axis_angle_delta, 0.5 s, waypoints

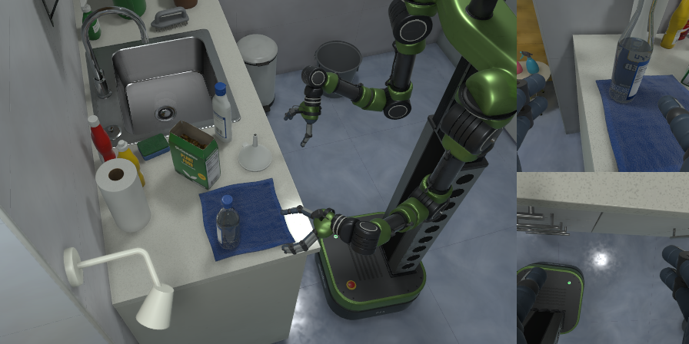R 407 -223 1061, 34 -8 -94, 23 -96 17, 109, tips 0 -64 146, 12 63 147, -12 63 147. L 564 265 1200, 93 -15 -34, -16 -99 0, 107, tips 0 63 146, 12 -61 147, -12 -61 147. Camera 793 910 2462, -12 -56 -82, -98 19 1

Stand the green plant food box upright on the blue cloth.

right position: 12.4 3.0 16.5; rotation: 0.53 -0.02 -0.85 32.1; gripper: 11.3; thumb: 0.0 -0.2 0.0; index: 0.0 0.2 0.0; middle: 0.0 0.2 0.0
left position: 0.0 0.0 0.0; gripper: 10.7; thumb: 0.0 0.0 0.0; index: 0.0 -0.1 0.0; middle: 0.0 -0.1 0.0
